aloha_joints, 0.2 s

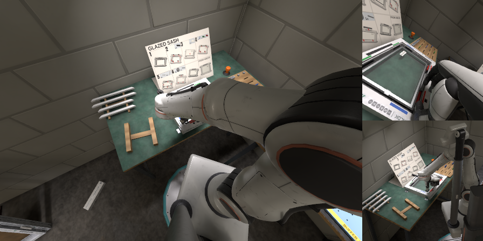R joints -59 3 134 -67 70 114, 378 238 61, 7 -1 -100, 74 -67 6, 33, tips 21 29 161, 22 105 162, 9 61 105, -14 57 94, -31 56 85. Torso joints 470. Base. Camera 2 178 698, 46 15 -87, 32 -95 0
[-1.030, 0.057, 2.347, -1.169, 1.229, 1.985, 0.24, 0.021, 0.029, 0.161, 0.022, 0.105, 0.162, 0.009, 0.061, 0.105, -0.014, 0.057, 0.094, -0.031, 0.056, 0.085, 0.470, 0.000, 0.000, 0.000]

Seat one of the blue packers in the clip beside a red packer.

[-1.027, 0.057, 2.346, -1.170, 1.228, 1.983, 0.25, 0.022, 0.028, 0.161, 0.022, 0.105, 0.162, 0.009, 0.061, 0.105, -0.014, 0.057, 0.093, -0.030, 0.056, 0.085, 0.470, 0.000, 0.000, 0.000]
